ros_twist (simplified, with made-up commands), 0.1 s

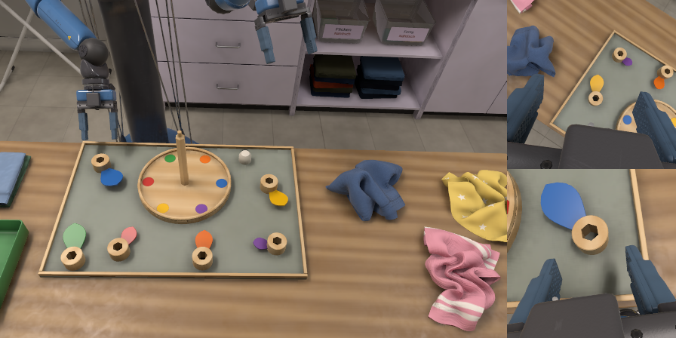R 375 -210 78, 64 -23 -74, -34 -94 0, 68. L 613 220 395, 68 0 -73, 0 -100 0, 94. Base. Camera 1277 -219 927, -56 31 -76, 43 90 6

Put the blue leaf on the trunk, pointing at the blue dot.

right_twist: {linear: {x: 0.115, y: -0.046, z: -0.090}, angular: {x: 0.00, y: 0.00, z: 0.00}}
right_gripper: {position: 0.068}
left_twist: {linear: {x: 0.000, y: 0.000, z: 0.000}, angular: {x: 0.00, y: 0.00, z: 0.00}}
left_gripper: {position: 0.094}
cmd_vel: {linear: {x: 0.000, y: 0.000}, angular: {z: 0.00}}
